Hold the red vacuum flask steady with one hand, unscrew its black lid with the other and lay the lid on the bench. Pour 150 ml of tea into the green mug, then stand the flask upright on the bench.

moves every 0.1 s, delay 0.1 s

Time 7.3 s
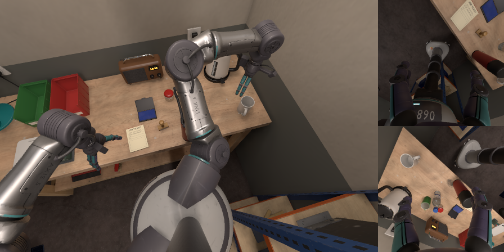C566 R549612340500600500449500414083t500450596i508549597m492549597e497571322 L442613280500600500551500586083t500550596i508451597m492451597e428573226

hold
R500502500 L500502500
R500509500e500509500 L500509500e500509500
R500517500e500518500 L500517500e500518500
R500523499e500522500 L500523499e500522500
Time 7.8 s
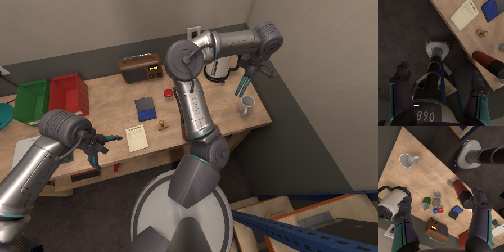C565 R548613341500600500451500413083t500450596i508549597m492549597e496570322 L442614279500600500549500587083t500550596i508451597m492451597e428572225

R500525499e500522501 L500525500e499522500
R500522500e500521501 L500522500e499521500
R500520500e500520500 L500520499e500520500
R500519500e500520500 L500519499e500520500
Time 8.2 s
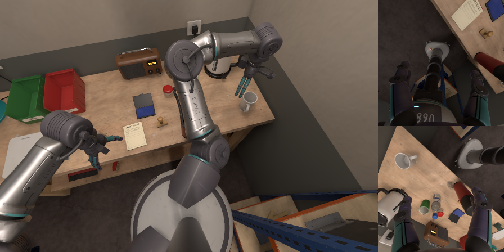C566 R552615342500600500450500413083t500450596i508549597m492549597e499572323 L445616280500600500550500587083t500550596i508451597m492451597e432574226

R500516500e501519499 L501516500e501519500
R501508500e501513499 L501508500e502513500
hold
R500500499 L500500500
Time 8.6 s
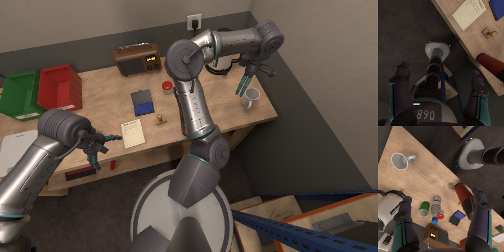C566 R550614341500600500450500413083t500450596i508549597m492549597e497573322 L443615280500600500550500587083t500550596i508451597m492451597e429575226

hold
hold
hold
R500501500
R499506500498502501500
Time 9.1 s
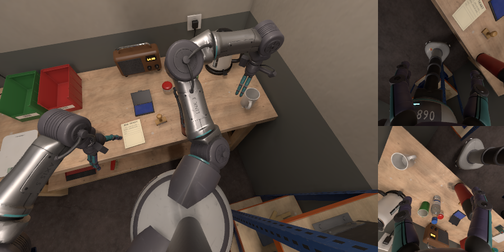C566 R550614341500600500450500413083t500450596i508549597m492549597e497573322 L443615280500600500550500587083t500550596i508451597m492451597e429575226

R498514500495505503500
R498523500491507505500
R496531498488510506500
R495539495485514506500
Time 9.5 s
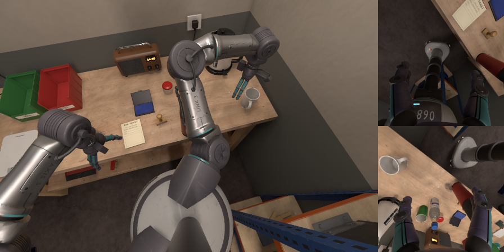C566 R549622341494599490443489419083t500450596i508549597m492549597e499576325 L443615280500600500550500587083t500550596i508451597m492451597e429575226

R494545490482518507500
R493550485480521508500
R492552479477524509500
R490552473475527508500
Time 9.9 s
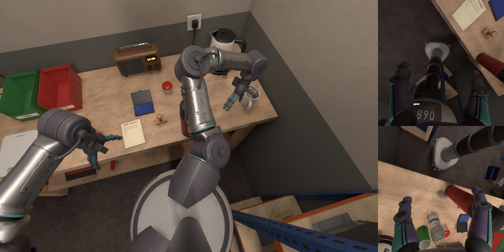C566 R545642335477591467426461445083t500450596i508549597m492549597e503587333 L443615280500600500550500587083t500550596i508451597m492451597e429575226

R488550468473530507500
R485546464471533507500
R483541462470535507500
R481534464470536507500e534531502
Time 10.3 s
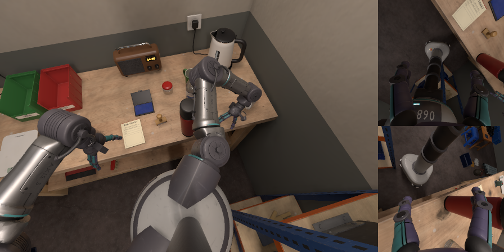C566 R539664320446568450420441505083t500450596i508549597m492549597e514601339 L443615280500600500550500587083t500550596i508451597m492451597e429575226

R480527468470536507500e535530497 Le500500499
R480520475470536507500e538524492
R480513483472535507500e537518489
R482508491474533508500e536513486
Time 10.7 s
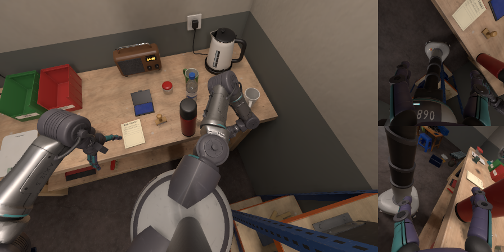C566 R530674308416540464447451570083t500450596i508549597m492549597e530613338 L443615280500600500550500587083t500550596i508451597m492451597e429575226

R486503499477531509500e536508483
R490498507480529510500
R494494513483526511500
R498492517486523510500e527495482 Le500500500
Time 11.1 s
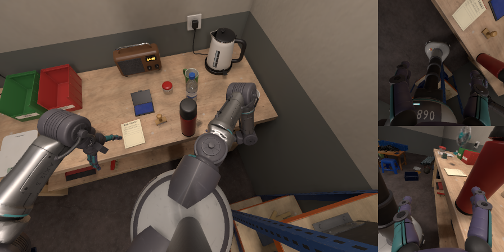C566 R524674309402520497492476597083t500450596i508549597m492549597e546617331 L443615280500600500550500587083t500550596i508451597m492451597e429575226

R502490519488520510500e525491482
R506487520491517509500e522489483
R506486519494513508500e517490486
R507487516496510507500e513490488
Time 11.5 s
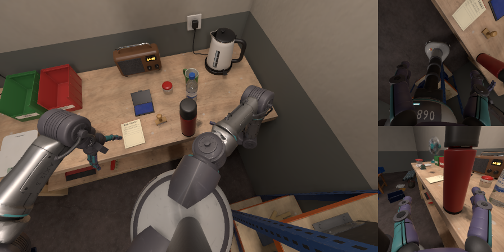C566 R525669318403507523523493597083t500450596i508549597m492549597e557614323 L443615280500600500550500587083t500550596i508451597m492451597e429575226

R506488513497508506500e510492491
R505491510498506504500e506494492
R503494507499504503500e503496494
R501497503
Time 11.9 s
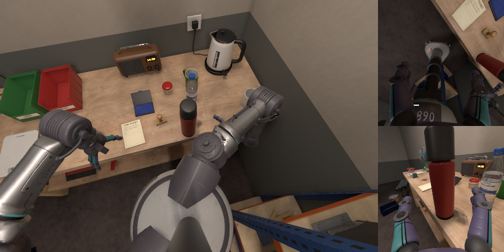C565 R527665321406501534534500594083t500450596i508549597m492549597e560610316 L442615278500600500550500586083t500550596i508451597m492451597e428574224

hold
hold
hold
R494502502 L498501499500508500500
R486504505 L497501499500516500500
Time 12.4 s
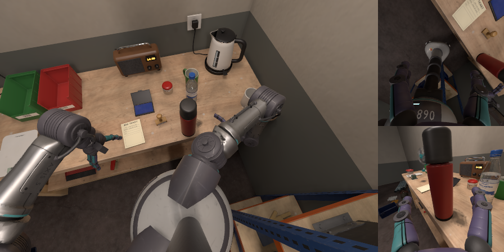C566 R528664324406500534534500594083t500450596i508549597m492549597e561610318 L443615280500600500550500587083t500550596i508451597m492451597e429575226

R478505508 L496501500500519500500
R474506509 L496501500500520500500
R473507510 L496502500500520500500
R473506510 L496502500500520500500
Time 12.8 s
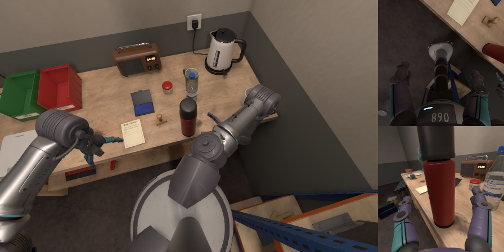C566 R519667327406500534534500594083t500450596i508549597m492549597e559612321 L442615280500600500572500570083t500550596i508451597m492451597e428577226

R476503509 L496502500500520500500
R478501508 L495501500500520500500
R479500507 L496501499500520500500
R479500507 L496502499500520500500
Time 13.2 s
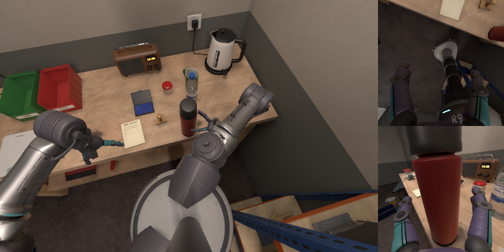C566 R508668331406500534534500594083t500450596i508549597m492549597e555614324 L440616280500600500589500545083t500550596i508451597m492451597e426579226

R482500506 L496502500500520500500
R487500505t500502500i500498500m500498500 L496502500500520500500
R493499503t500505500i500495500m500495500 L496502500500520500500
L496501500500521500500
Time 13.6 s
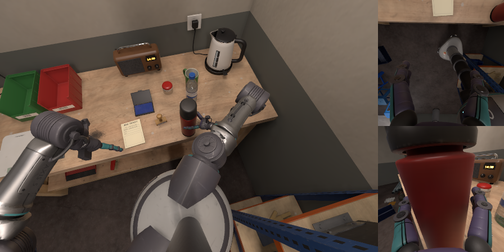C566 R500668334406500534534500594083t500451596i508549597m492549597e553615326 L438617280500600500599500516083t500550596i508451597m492451597e424582226

R500500499t500504500i500496500m500496500 L496501499500521500500
Rt500504500i500496500m500496500 L496502499500520500500
Ri500496500m500496500 L496502500500520500500
Rt500503500i500496500m500496500 L496501500500520500500
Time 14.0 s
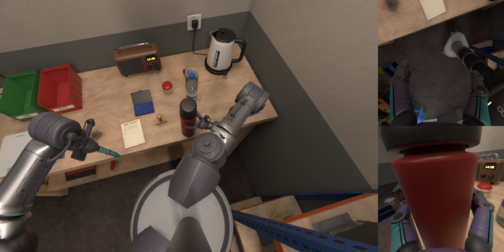C566 R500668334406500534534500594075t500456596i508542597m492542597e553615326 L436618280500600500599500484083t500550596i508451597m492451597e423584226

Rt500503500i500496500m500496500 L496501500500520500500
Rt500498500i500496500m500496500 L496502500500520500500
Rt500507502i500495501m500495501 L496502499500518500500
Rt500527499i500481500m500481500 L497501499500515500500
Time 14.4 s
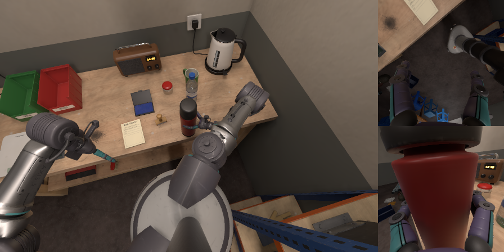C566 R500668334406500534534500594070t500458596i508539597m492539597e553615326 L434619280500600500589500455083t500550596i508451597m492451597e422586227

Rt500543492i500468497m500468497 L499500500500509500500
Rt500545487i500464494m500464494 L500500500
Rt500542488i500463493m500463493 L500500500500501500500
Ri500462493m500462493
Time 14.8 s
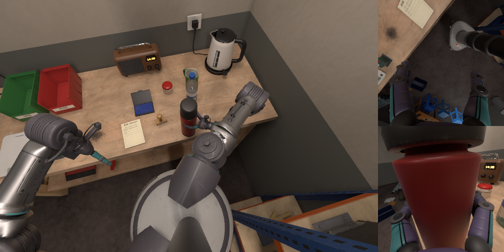C566 R500668334406500534534500594064t500463597i508538597m492538597e553615326 L433619280500600500581500442083t500550596i508451597m492451597e422587227

hold
hold
R499493499 L501500501500503500500
R496486497500498500500 L501500503500507500500
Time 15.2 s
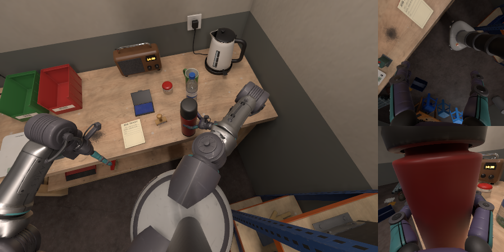C566 R500668334406500534534500594064t500463596i508538597m492538597e553615326 L433619280500600500581500442083t500550596i508451597m492451597e422587227

R488484492501495500500 L501501504500511500500
R479485487501493500500 L501501504500515500500
R471490481500490500500 L501501505500517500500
R465496477500487500500 L501501506500517500500
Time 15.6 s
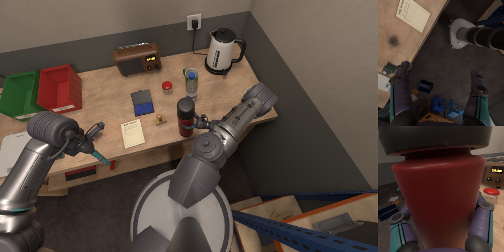C566 R494663331404500529529500596063t500464596i508538597m492538597e557612323 L434620282500600500571500429083t500550596i508451597m492451597e422587228

R462498475500486500500 L501501506500518500500
R461499474500486500500 L501501506500518500500
R461499473500486500500 L501501506500518500500
R462499474500486500500 L501502506500518500500
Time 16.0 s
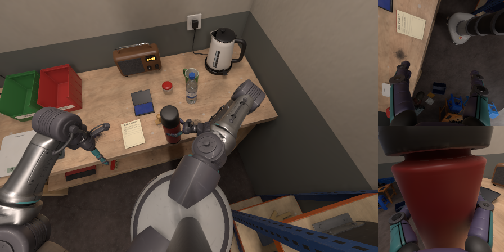C566 R478662320400500509509500600063t500464596i508538597m492538597e549616329 L434620284500600500549500413083t500550596i508451597m492451597e423589231

R462499474500486500500 L501502506500518500500
R461499474500486500500 L501501506500518500500
R461499474500487500500 L501501506500518500500
R462499474500487500500 L501501506500517500500
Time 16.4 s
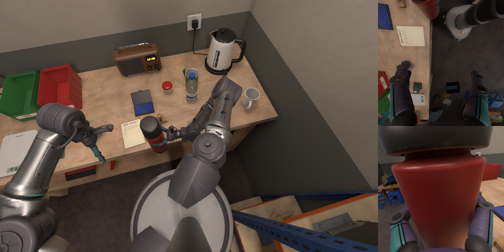C566 R461662308401500487487500599063t500464596i508538597m492538597e532620337 L435621287500600500523500403083t500550596i508451597m492451597e425590234

R462499475500486500500 L501501505500516500500
R463498476500487500500 L501501505501515500500
R468498479500489499500 L501500504501512500500
R474499482501490499500 L501500502500508500500
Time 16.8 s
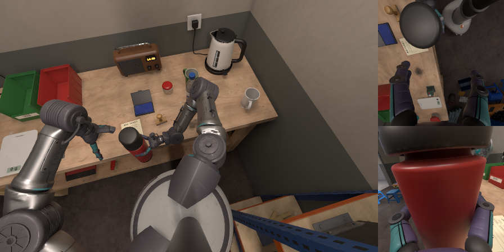C566 R444662297405500467467500595063t500464596i508538597m492538597e512623338 L435622290500600500498500400083t500550596i508451597m492451597e426591236

R481499487500493500500
R487499492500496500500
R493498496500498500500
hold
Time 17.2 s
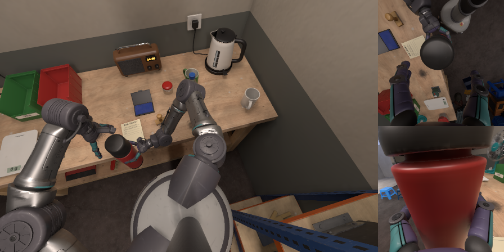C566 R435662291410500457457500590063t500464596i508538597m492538597e502623337 L435622291500600500491500400083t500550596i508451597m492451597e427591237

L501499500
R501499500
hold
hold
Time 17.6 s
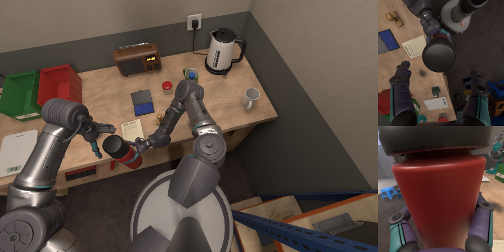C566 R434662290410500456456500590063t500464596i508538597m492538597e501623337 L435622291500600500491500400083t500550596i508451597m492451597e427591237

R498498497501500499500 L500506499
R496497496502499498500 L500512499
R497497497 L500517499
L500520499
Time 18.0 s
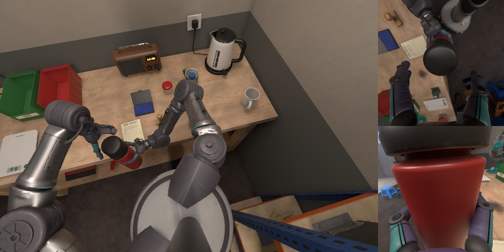C566 R433662289410502456456500590063t500464596i508538597m492538597e501623336 L435624291500600500491500400083t500550596i508451597m492451597e426592237

L501522499
L501520500
L500516500
L500512500
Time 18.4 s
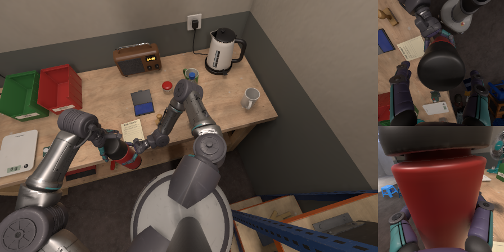C566 R433662289410502456456500590063t500464596i508538597m492538597e500622336 L435633291500600500491500400083t500550596i508451597m492451597e424597237

L500506499
hold
L501500499
L501500500t500498500i500502500m500502500
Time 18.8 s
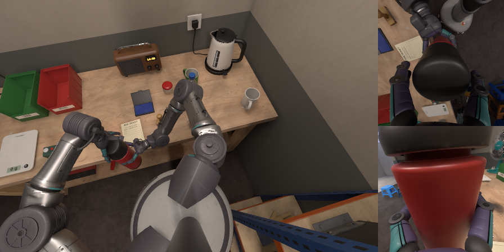C566 R433662289410502456456500590063t500464596i508538597m492538597e500622336 L435637291500600500491500400083t500550596i508451597m492451597e424599236

Lt500495500i500505500m500505500
Lt500495500i500505500m500505500
Lt500495500i500504500m500504500
Lt500496500i500504500m500504500
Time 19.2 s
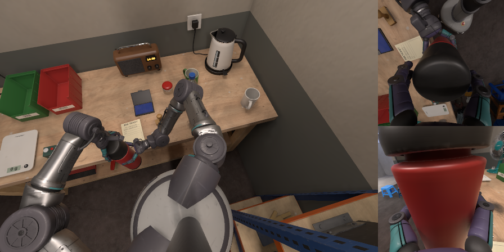C566 R433662289410502456456500590063t500464596i508538597m492538597e500622336 L435637291500600500491500400079t500546596i508455597m492455597e424599236

Lt500496500i500504500m500504500
Li500504500m500504500
Li500504500m500504500
Lt500502500i500504500m500499500
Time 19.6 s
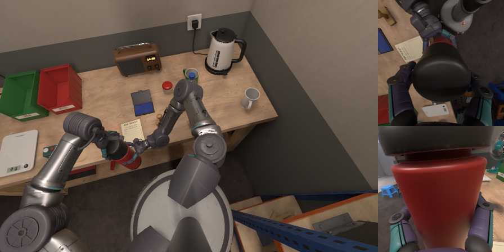C566 R433662289410502456456500590063t500464596i508538597m492538597e500622336 L435637291500600500491500400071t500542596i508460597m492460597e424599236

Lt500500501i500500499m500501500
Lt500481501i500512501m500514501
Lt500462496i500526499m500528499
Lt500453487i500537494m500538494
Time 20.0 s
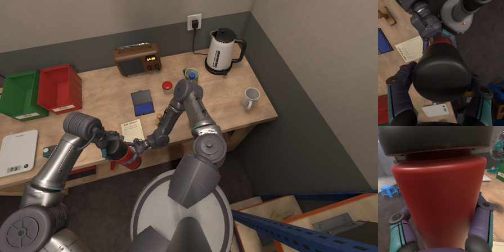C566 R433662289410502456456500590063t500464596i508538597m492538597e500622336 L435637291500600500491500400069t500541597i508461597m492461597e424599236

Li500538494
Lt500456486i500539492m500539492
hold
Lm500540492
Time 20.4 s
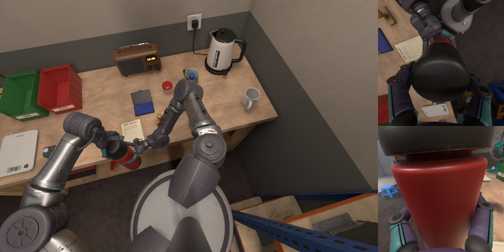C566 R433662289410502456456500590063t500464596i508538597m492538597e500622336 L435637291500600500491500400065t500538597i508461597m492461597e424599236

hold
hold
hold
L501499499
hold
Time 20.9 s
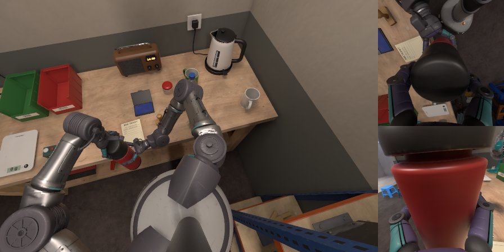C566 R433662289410502456456500590063t500464596i508538597m492538597e500622336 L435637291500600500491500400065t500538596i508462597m492461597e424599236

hold
L500499500500491500500
L500498500500479500500
L500498499500464500500
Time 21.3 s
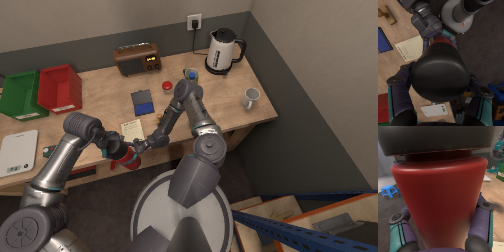C566 R433662289410502456455500590063t500464596i508538597m492538597e500622336 L435637291500600500497500400065t500538596i508462597m492461597e424599236

L500499499500451500500
Rt500543489i500468494m500468494 L499499500500445500500
L499498500499444500500
L499498500499444501500
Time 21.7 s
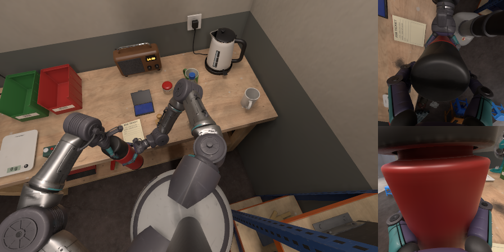C566 R433662289412503453453500588061t500462595i508534597m492534597e500622336 L435637291500600500555500417065t500538596i508462597m492461597e424597236

L500499500500445501500
L500499500500445500500
L500498499500446500500
L500498499500447501500
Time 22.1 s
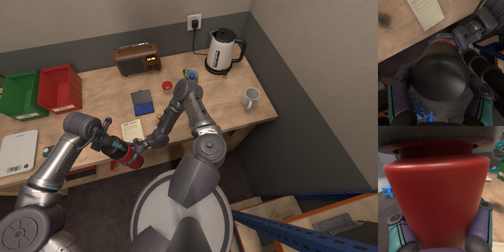C566 R433662289411503455455500589061t500462595i508535597m492534597e500622336 L435636291500600500599500484065t500538596i508462597m492461597e424595236

L500499500500447500500
L500499500500447500500
L500498499499447500500
L500498499499447500500
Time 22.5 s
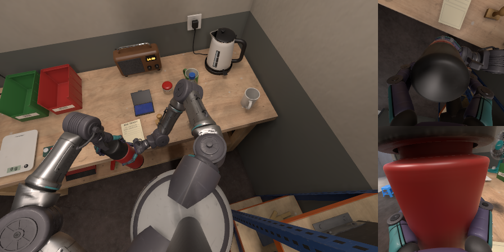C566 R433662289411503455455500590061t500462595i508535597m492534597e500622336 L435636291500600500580500560065t500538596i508462597m492461597e425593236

L500498499500447501500
L500499500500447501500
L500498500500447500500
L501498500500447500500
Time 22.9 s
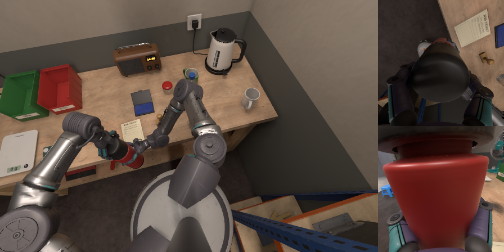C566 R433662289410503455455499590061t500462595i508535597m492534597e500622336 L435636291500600499513501599065t500538596i508462597m492461597e427590236

L500498500501447500500
L500498499501447500500
L500498499501447501500
L500499500500447501500
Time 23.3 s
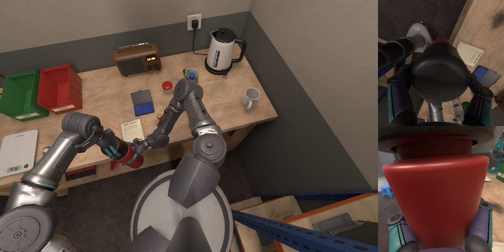C566 R433662289411503455455499590061t500462595i508535597m492535597e500622336 L435636290501600499438501578065t500538596i508461597m492461597e428587236

L500498500501447501500
L499498500501447501500
L499498500500447501500
L499498500500447501500
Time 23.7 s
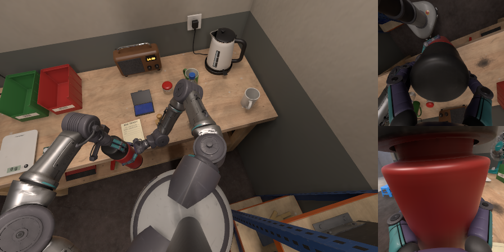C566 R433662289410502455455499590061t500462595i508535597m492535597e500622336 L435636291502600500400502510065t500537596i508461597m492461597e430584236

L500499499500448502500
L500498499500448502500
L499498499500448501500
L499499499499455501500
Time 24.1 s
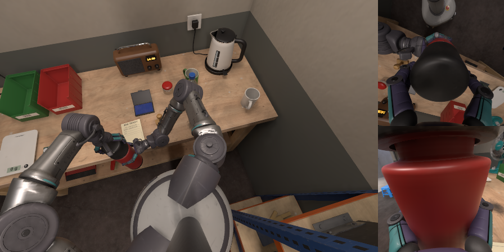C566 R433662289410502455455499590061t500462595i508535597m492535597e500622336 L435636291501600500423501436065t500537596i508461597m492461597e433580236

L500499499499464501500
L500498499499479501500
hold
hold
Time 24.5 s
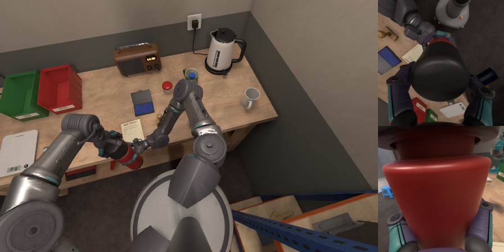C566 R433662289411502455455500590061t500462595i508535597m492535597e500622336 L435636291501600501467501406065t500538596i508461597m492461597e436578237

L500500500500500500500
hold
L500499499
hold
